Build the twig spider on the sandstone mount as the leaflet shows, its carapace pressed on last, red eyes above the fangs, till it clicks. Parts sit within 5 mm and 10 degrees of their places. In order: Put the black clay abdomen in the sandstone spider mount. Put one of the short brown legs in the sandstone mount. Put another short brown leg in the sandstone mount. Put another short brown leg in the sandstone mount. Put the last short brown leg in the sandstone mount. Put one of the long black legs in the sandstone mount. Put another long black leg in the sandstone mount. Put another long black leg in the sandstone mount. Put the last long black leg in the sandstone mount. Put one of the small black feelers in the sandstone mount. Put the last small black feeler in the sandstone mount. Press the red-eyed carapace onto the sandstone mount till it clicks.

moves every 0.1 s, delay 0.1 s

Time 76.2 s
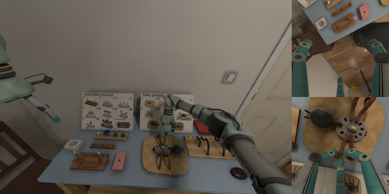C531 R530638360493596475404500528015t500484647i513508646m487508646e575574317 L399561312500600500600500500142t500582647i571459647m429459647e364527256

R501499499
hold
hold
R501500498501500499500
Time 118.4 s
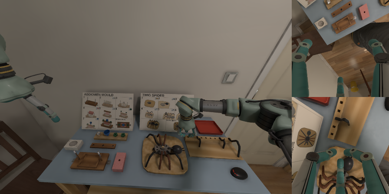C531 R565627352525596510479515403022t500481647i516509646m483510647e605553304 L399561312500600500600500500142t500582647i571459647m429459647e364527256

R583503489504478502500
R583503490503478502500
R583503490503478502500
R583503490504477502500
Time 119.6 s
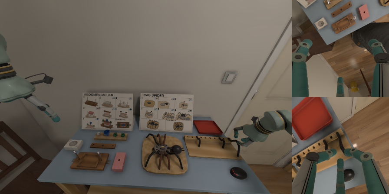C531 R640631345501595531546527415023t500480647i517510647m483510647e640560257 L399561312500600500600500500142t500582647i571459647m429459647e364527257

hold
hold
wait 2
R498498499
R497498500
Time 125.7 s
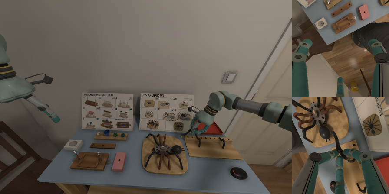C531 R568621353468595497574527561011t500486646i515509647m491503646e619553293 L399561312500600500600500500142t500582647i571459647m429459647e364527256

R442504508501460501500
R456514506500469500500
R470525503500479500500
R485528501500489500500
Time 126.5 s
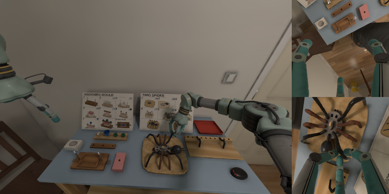C531 R544632356475595479527527592011t500486646i515509647m491503646e596558310 L399561312500600500600500500142t500582647i571459647m429459647e364527256

hold
hold
hold
hold
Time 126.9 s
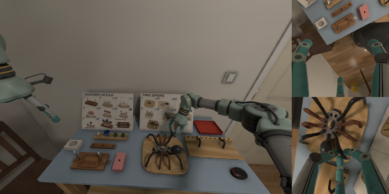C531 R544632356475595480527527592011t500486646i515509647m491503646e596559310 L399561312500600500600500500142t500582647i571459647m429459647e364527256

R502499498
R503499498
hold
hold
hold
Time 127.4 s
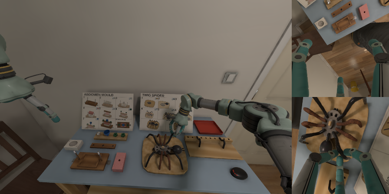C531 R544632356475595480527527592011t500486646i515509647m491503646e596559310 L399561312500600500600500500142t500582647i571459647m429459647e364527256

R501499499500499500500
R501501499499499500500
R500503499
R500506499
R501506499
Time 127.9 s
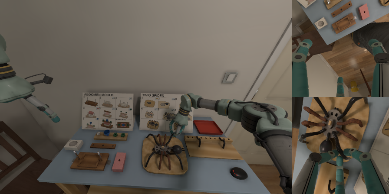C531 R545633356475595479527528592011t500486646i515509647m491503646e596559310 L399561312500600500600500500142t500582647i571459647m429459647e364527256

R501505499
hold
hold
R501499498
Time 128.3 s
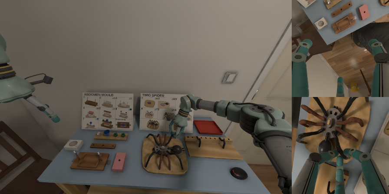C531 R545635356475595479527528592011t500487646i515509647m491503646e595560311 L399561312500600500600500500142t500582647i571459647m429459647e364527256

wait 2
R501500499
R500502499501499500500
R500503499501499499500
R500504498t500501500
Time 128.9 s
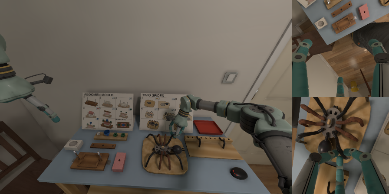C531 R545636356475595479526527592011t500487646i515509647m491503646e595561311 L399561312500600500600500500142t500582647i571459647m429459647e364527256

Rt500498500i498499499m499502500
Rt500493501i503502499m492506501
Rt500489501i506504500m487509502
Ri506505500m488509501
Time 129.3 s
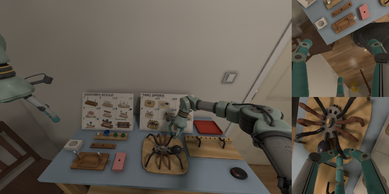C531 R544637356476595479526527593014t500484646i516508647m490504646e595561311 L399561312500600500600500500142t500582647i571459647m429459647e364527256

Ri504503500
Rm497502500
hold
hold
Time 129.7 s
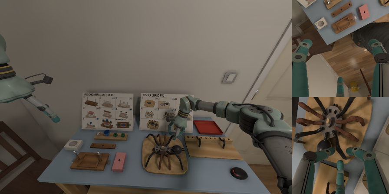C531 R544637356476595479526527593034t500475647i522512646m478512647e595561311 L399561312500600500600500500142t500582647i571459647m429459647e364527256

R501497498
R502495498
R502488498
R503481498501501500500t500505500i497498500m504498500
R508472498502507500500i496498500
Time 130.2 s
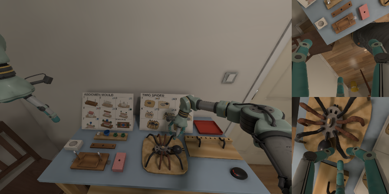C531 R545636356476595479526527593034t500475647i522512646m478512647e596560310 L399561312500600500600500500142t500582647i571459647m429459647e364527256

R517468497503514500500i496498500m504498500
R531478495505526500500t500503499i498499499m503498499e537487475
R543492494508535500500t500503499i498498499m503498499
R553506493510544499500t500501500i499499500m501500500
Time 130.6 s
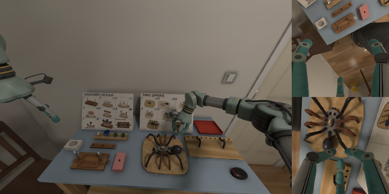C531 R550626356474596487540523589024t500480647i518510646m482510647e604555306 L399561312500600500600500500142t500582647i571459647m429459647e364527256

R557511493511549498500t500499500
R558514493510551496500i500500501
R557514493510551495500
R552513494508548494500
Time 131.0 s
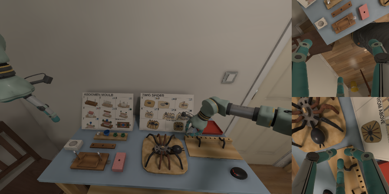C531 R569630355477596513582512556023t500481646i517510646m483510646e621556290 L399561312500600500600500500142t500582647i571459647m429459647e364527256

R547511495507544493500
R536508496505533494500
R524505497503523496500
R512502498501512498500
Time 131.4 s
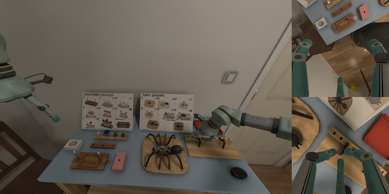C531 R586634354496595530600502507023t500480646i517510647m483510647e628558281 L399561312500600500600500500142t500582647i571459647m429459647e364527256

hold
hold
hold
hold
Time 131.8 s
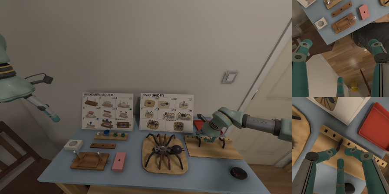C531 R590635354501595531600501496023t500480646i517510647m483510647e629558281 L399561312500600500600500500142t500582647i571459647m429459647e364527256

hold
hold
R499498499
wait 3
R500502499
R500505499
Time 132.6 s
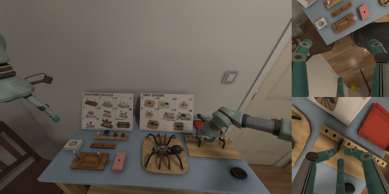C531 R589635354501595530600501496023t500480646i517510647m483510647e629558281 L399561312500600500600500500142t500582647i571459647m429459647e364527256

R499511499501500499500
R499514499
R499517499
R499516499
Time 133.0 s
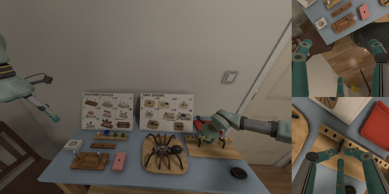C531 R589639354501595531600500496023t500480646i517510647m483510647e628560282 L399561312500600500600500500142t500582647i571459647m429459647e364527256

R500514499
R501509499
R502505499
hold
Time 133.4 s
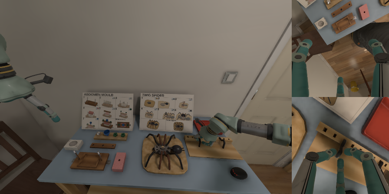C531 R589644354501595531600500496023t500480646i517510647m483510647e628563282 L399561312500600500600500500142t500582647i571459647m429459647e364527256

hold
hold
Rt500504500i495498500m504497500
hold
Rt500504500i495497500m504497500
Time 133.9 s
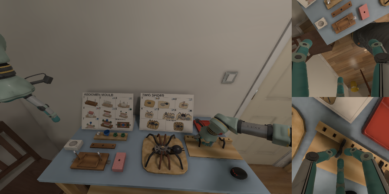C531 R589644354501595531600500496022t500481646i516509647m484510647e628563282 L399561312500600500600500500142t500582647i571459647m429459647e364527256

Rt500504500i495497500m505497500
Rt500501500i498498499m502499499
Rt500502499i497498498m503498498
R500498499m501498498
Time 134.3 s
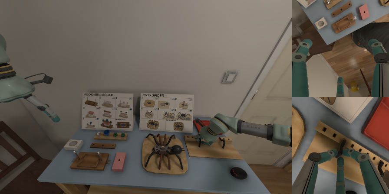C531 R589644354501595531600500496014t500484647i513508648m488508647e628563282 L399561312500600500600500500142t500582647i571459647m429459647e364527256

R500495499i498498498
R500490499m499499500
R500485499
R500476499
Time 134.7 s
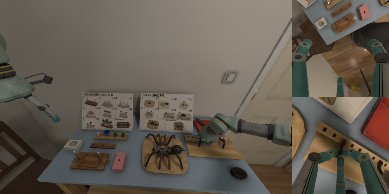C531 R589643354501595531600500496013t500484647i512508646m488507646e628562282 L399561312500600500600500500142t500582647i571459647m429459647e364527256

R499465499i500498500
R499460499
R500464499e501481497
R500475498
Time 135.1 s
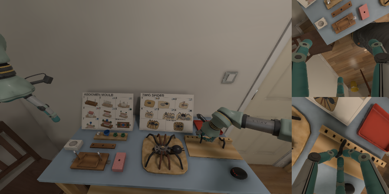C531 R589633354501595532600500496014t500484647i512508647m488507646e629558281 L399561312500600500600500500142t500582647i571459647m429459647e364527256

R500486499
hold
hold
hold
